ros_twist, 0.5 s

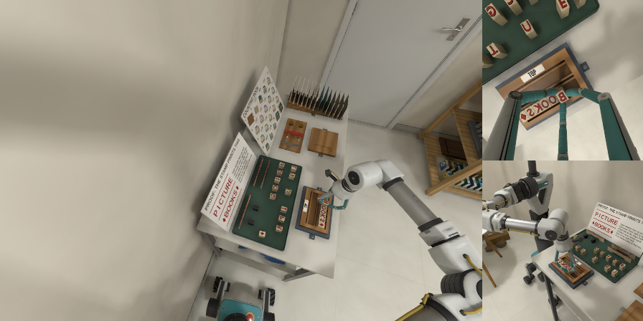R 602 -292 60, 7 7 -100, 36 -93 -4, 23, tips 0 -19 200, 12 7 198, -17 11 200. Camera 185 5 937, 53 12 -84, 20 -98 -1

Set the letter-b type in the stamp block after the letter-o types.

twist: {linear: {x: -0.006, y: 0.006, z: -0.016}, angular: {x: -0.15, y: 0.02, z: 0.00}}
gripper: {position: 0.008}
thumb: {thumb_x: 0.000, thumb_y: 0.000, thumb_z: 0.000}
index: {index_x: 0.000, index_y: 0.000, index_z: 0.000}
middle: {middle_x: 0.000, middle_y: 0.000, middle_z: 0.000}
